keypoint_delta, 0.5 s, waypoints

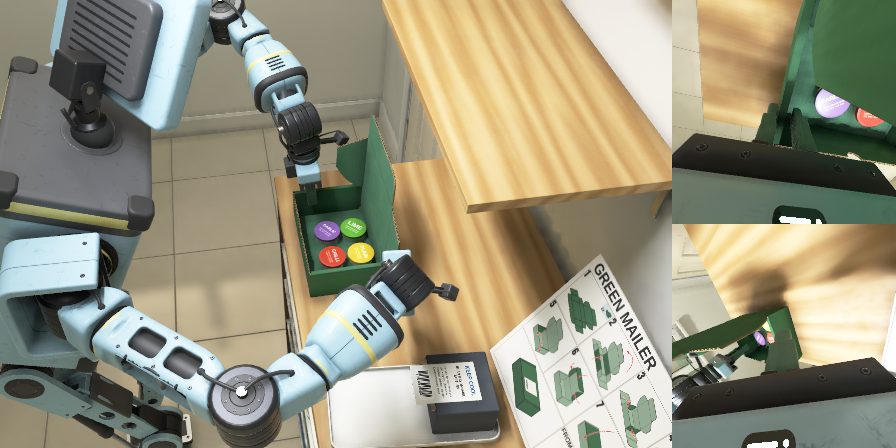R 116 1049 824, -1 78 62, 6 62 -78, 0. L -42 1124 1126, 9 100 2, 17 1 -98, 20. Base. Camera 1188, 1 73 68, 100 -1 0

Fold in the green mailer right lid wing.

R548511552471482515465484517 L508525502487501518494501479 B500500500
